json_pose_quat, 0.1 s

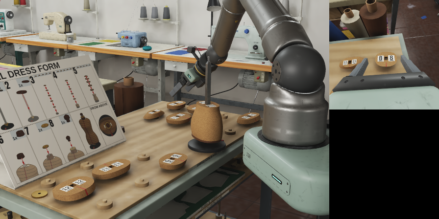R 101 -726 90, 44 -55 -71, -78 -62 0, 96. Base. Camera 580 881 492, -24 -93 -27, -97 25 -1
{"arm": {"position": [0.101, -0.726, 0.090], "rotation": [0.164, 0.833, -0.402, 0.344], "gripper": 0.096}, "base": [0.000, 0.000, 0.000]}

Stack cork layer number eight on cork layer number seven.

{"arm": {"position": [0.101, -0.730, 0.084], "rotation": [0.175, 0.823, -0.420, 0.341]}}
